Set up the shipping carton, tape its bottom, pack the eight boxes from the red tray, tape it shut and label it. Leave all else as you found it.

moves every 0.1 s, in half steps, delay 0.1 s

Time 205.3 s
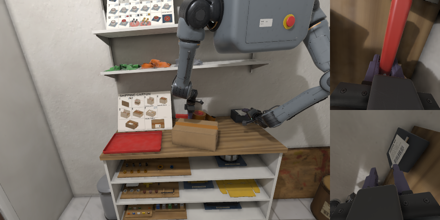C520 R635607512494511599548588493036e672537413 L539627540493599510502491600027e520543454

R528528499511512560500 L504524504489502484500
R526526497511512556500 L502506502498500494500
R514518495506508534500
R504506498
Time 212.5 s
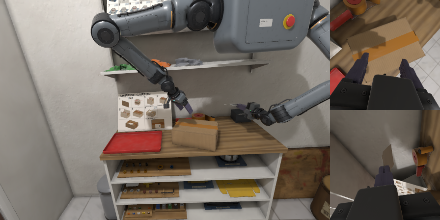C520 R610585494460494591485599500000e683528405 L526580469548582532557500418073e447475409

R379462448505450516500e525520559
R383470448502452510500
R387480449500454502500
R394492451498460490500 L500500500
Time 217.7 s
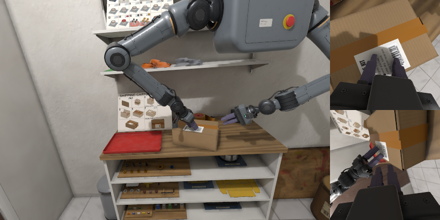C520 R572592448418545535542589482014e698528421 L536606464548581533557500418025e452498416

hold
hold
hold
hold
R525480471500500500540 L494470502500500502500
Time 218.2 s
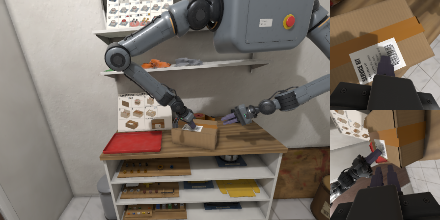C520 R572592448418545536542589482014e698528421 L536606464548581533557500418000e453498416

R549460442500500500540 L486428503500500500528
R557454427500500500540 L468412498504500494500
R551458435500502500540 L442424495508500490540
R530474463500502500540 L422434494509500488540
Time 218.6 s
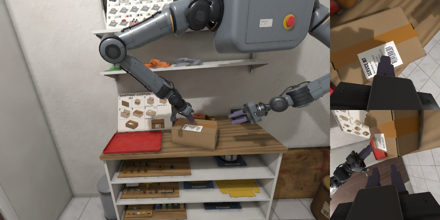C520 R581585438418546535542589482034e706520417 L532594464549580534557500418000e449487412

R509492488500500500540 L414438492511502483540
R498500500502500502533 L410438494511502483540
L416444494511500485540
R500500500500500500500 L448466494508500490540
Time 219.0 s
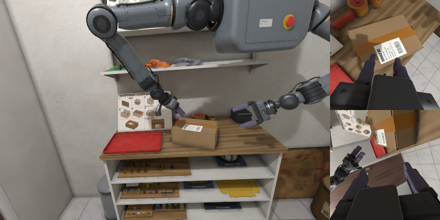C520 R585582433418545536541589482090e709516416 L514580463557572539556500417050e447466405

R500500500 L482488497502500496530
hold
hold
hold
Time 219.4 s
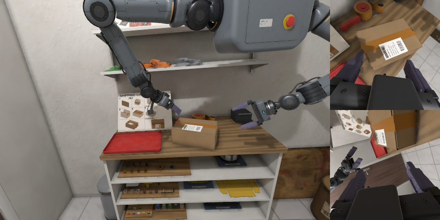C520 R585582433418545536541589482094e709516416 L508576462560568541556500417094e448460403

hold
hold
hold
hold
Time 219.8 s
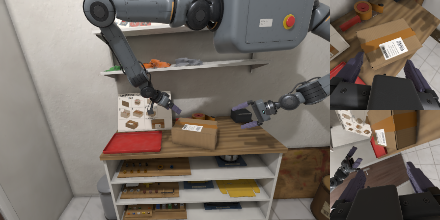C520 R585582433418545536541589482094e709516416 L508576462560568541556500417094e448460403

hold
hold
hold
hold
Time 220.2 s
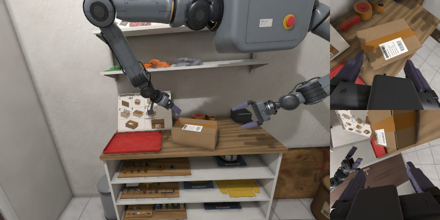C520 R585582433418545536541589482094e709516416 L508576462560568541556500417094e448460403

done
